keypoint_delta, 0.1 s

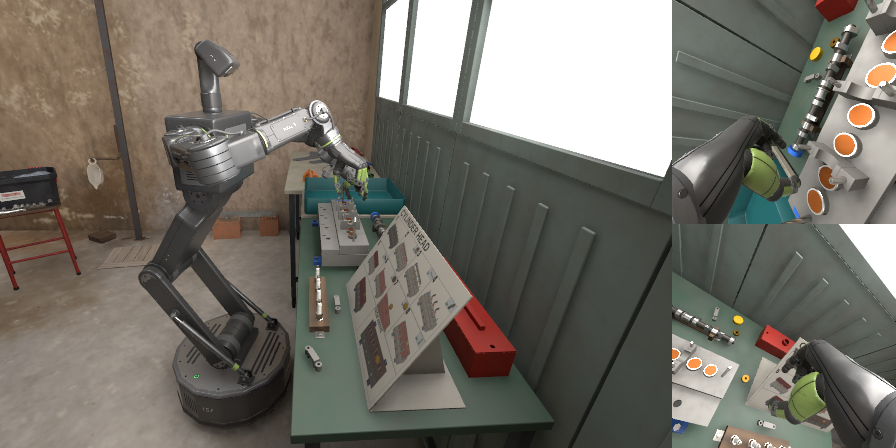R 51 292 900, -1 100 -3, 100 1 -7, 28, tips 15 17 124, 15 76 126, 6 44 74, -10 40 66, -22 39 59. L 102 446 1294, 14 93 35, -96 3 29, 30, tips 15 -15 124, 15 -76 125, 6 -44 70, -10 -41 61, -22 -40 56. Base. Camera 1403, 1 40 92, 100 -3 0

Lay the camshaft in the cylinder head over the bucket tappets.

R539508534507500496498499499t500500500i500500500m500500500r500500500l500500500 L548501504486507474480508487t500498500i500500500m500501504r500501505l501501502 B500500500
